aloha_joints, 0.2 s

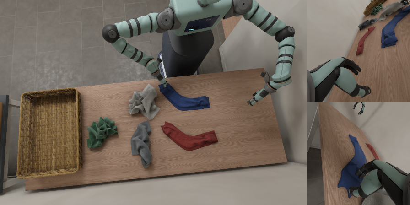R joints 73 105 -105 143 19 -31 84, 351 -287 43, 6 4 -100, 88 46 7, 33, tips 13 16 104, 18 62 106, 3 62 105. L joints 72 63 -52 83 115 -70 0, 608 226 151, 0 -1 -100, -64 77 0, 46, tips 13 -10 105, 18 -69 106, 3 -69 106. Torso joints 211. Base. Camera 700 -414 1186, -19 3 -98, 22 98 -1
[1.260, 1.097, -0.913, 1.442, 1.999, -1.224, 0.000, 0.57, 0.013, -0.010, 0.105, 0.018, -0.069, 0.106, 0.003, -0.069, 0.106, 1.281, 1.825, -1.829, 2.490, 0.324, -0.533, 1.473, 0.41, 0.013, 0.016, 0.104, 0.018, 0.062, 0.106, 0.003, 0.062, 0.105, 0.211, 0.000, 0.000, 0.000]

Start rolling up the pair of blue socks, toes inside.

[1.260, 1.097, -0.914, 1.442, 1.999, -1.224, 0.000, 0.57, 0.013, -0.010, 0.104, 0.018, -0.069, 0.106, 0.003, -0.069, 0.105, 1.180, 1.806, -1.801, 2.473, 0.078, -0.527, 1.657, 0.41, 0.013, 0.016, 0.104, 0.018, 0.061, 0.106, 0.004, 0.062, 0.105, 0.211, 0.000, 0.000, 0.000]
